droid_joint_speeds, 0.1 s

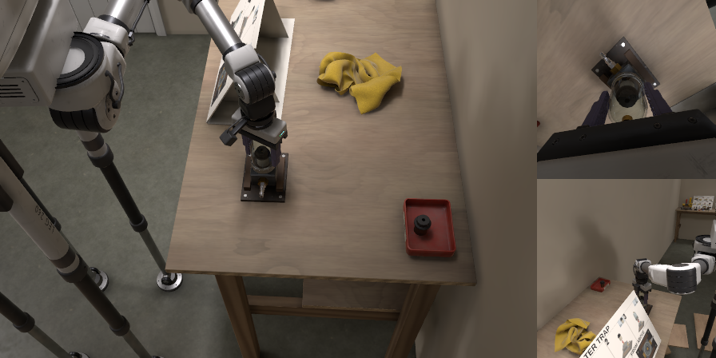R joints -81 103 104 140 91 71 -116, 542 73 894, -1 -1 -100, -86 52 0, 60. Torso joints 679. Base. Camera 640 -677 1880, -7 57 -82, 100 3 -7

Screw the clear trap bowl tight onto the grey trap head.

[0.06, 0.01, 0.01, -0.03, -0.03, 0.04, -2.06, 0.46, 0.000, 0.000, 0.000, 0.00]
